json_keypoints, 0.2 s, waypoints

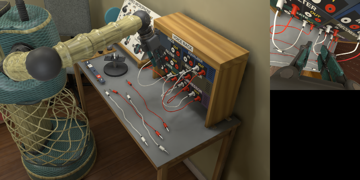R 767 -129 1089, 37 1 -93, 66 -70 26, 28. Camera 834 -1209 1827, -13 75 -65, 99 15 -3
{"arm": {"points": [722.1, -130.0, 1200.3, 751.1, -112.5, 1082.7, 782.6, -146.0, 1095.2]}}

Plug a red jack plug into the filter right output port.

{"arm": {"points": [685.0, -101.4, 1193.5, 700.1, -80.7, 1073.9, 739.3, -105.9, 1084.0]}}
